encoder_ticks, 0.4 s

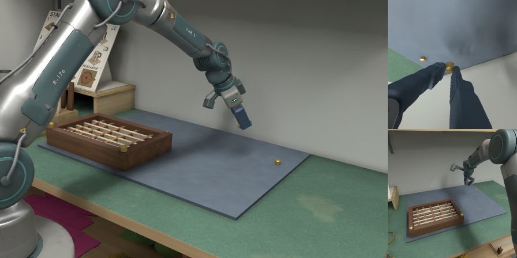R joints 9 35 84 -18 28 51, 767 -157 120, 52 -23 -82, 67 71 22, 16. Torso joints 78. Base. Camera -371 -696 506, 80 51 -32, 55 -83 6
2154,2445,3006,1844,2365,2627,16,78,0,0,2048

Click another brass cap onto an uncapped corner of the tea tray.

2038,2352,3168,1641,2364,2958,0,78,0,0,2048
